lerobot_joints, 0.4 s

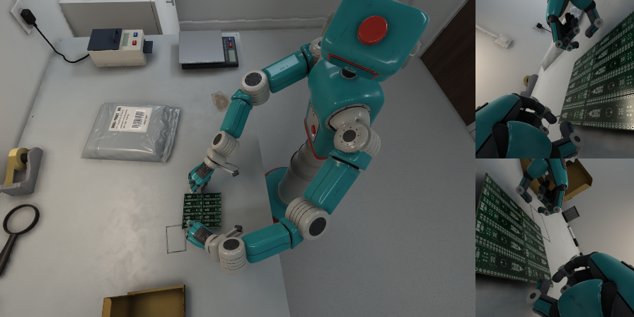R joints 84 -8 -91 56 -145 36 -137, 463 158 16, 31 15 -94, 67 66 33, 1, tips 22 26 69, 11 46 73, 4 29 49, -6 27 44, -14 26 40. L joints 51 42 -10 57 85 -67 -67, 472 283 17, 31 -15 -94, -67 66 -33, 3, tips 22 -25 69, 11 -46 73, 4 -29 49, -6 -26 44, -14 -26 40. Torso joints 215. Camera 399 421 687, -9 -47 -88, -99 11 4
{"right_j1.pos": 83.6, "right_j2.pos": -7.9, "right_j3.pos": -91.2, "right_j4.pos": 56.4, "right_j5.pos": -144.6, "right_j6.pos": 35.7, "right_j7.pos": -136.6, "right_grip.pos": 2, "right_thumb_x.pos": 22.3, "right_thumb_y.pos": 26.2, "right_thumb_z.pos": 69.4, "right_index_x.pos": 11.2, "right_index_y.pos": 46.0, "right_index_z.pos": 72.8, "right_middle_x.pos": 3.9, "right_middle_y.pos": 28.5, "right_middle_z.pos": 49.1, "right_ring_x.pos": -6.2, "right_ring_y.pos": 26.8, "right_ring_z.pos": 44.0, "right_little_x.pos": -14.1, "right_little_y.pos": 26.1, "right_little_z.pos": 39.5, "left_j1.pos": 51.3, "left_j2.pos": 42.3, "left_j3.pos": -10.3, "left_j4.pos": 56.8, "left_j5.pos": 85.5, "left_j6.pos": -66.8, "left_j7.pos": -67.0, "left_grip.pos": 4, "left_thumb_x.pos": 21.9, "left_thumb_y.pos": -25.1, "left_thumb_z.pos": 69.1, "left_index_x.pos": 10.9, "left_index_y.pos": -46.3, "left_index_z.pos": 72.6, "left_middle_x.pos": 4.2, "left_middle_y.pos": -28.9, "left_middle_z.pos": 49.0, "left_ring_x.pos": -6.4, "left_ring_y.pos": -26.1, "left_ring_z.pos": 44.0, "left_little_x.pos": -14.3, "left_little_y.pos": -25.7, "left_little_z.pos": 39.6, "t1.pos": 214.7}

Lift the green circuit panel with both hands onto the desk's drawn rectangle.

{"right_j1.pos": 90.8, "right_j2.pos": -2.1, "right_j3.pos": -88.4, "right_j4.pos": 72.1, "right_j5.pos": -141.4, "right_j6.pos": 46.7, "right_j7.pos": -133.4, "right_grip.pos": 18, "right_thumb_x.pos": 13.2, "right_thumb_y.pos": 15.9, "right_thumb_z.pos": 72.4, "right_index_x.pos": 10.9, "right_index_y.pos": 46.1, "right_index_z.pos": 73.1, "right_middle_x.pos": 4.6, "right_middle_y.pos": 28.6, "right_middle_z.pos": 48.8, "right_ring_x.pos": -6.2, "right_ring_y.pos": 26.8, "right_ring_z.pos": 44.1, "right_little_x.pos": -13.9, "right_little_y.pos": 26.1, "right_little_z.pos": 39.8, "left_j1.pos": 51.2, "left_j2.pos": 48.8, "left_j3.pos": -8.3, "left_j4.pos": 68.8, "left_j5.pos": 86.0, "left_j6.pos": -72.0, "left_j7.pos": -55.3, "left_grip.pos": 19, "left_thumb_x.pos": 13.2, "left_thumb_y.pos": -15.6, "left_thumb_z.pos": 72.4, "left_index_x.pos": 10.5, "left_index_y.pos": -46.4, "left_index_z.pos": 72.6, "left_middle_x.pos": 3.5, "left_middle_y.pos": -29.0, "left_middle_z.pos": 48.8, "left_ring_x.pos": -6.4, "left_ring_y.pos": -26.2, "left_ring_z.pos": 44.1, "left_little_x.pos": -14.0, "left_little_y.pos": -25.7, "left_little_z.pos": 38.9, "t1.pos": 214.8}
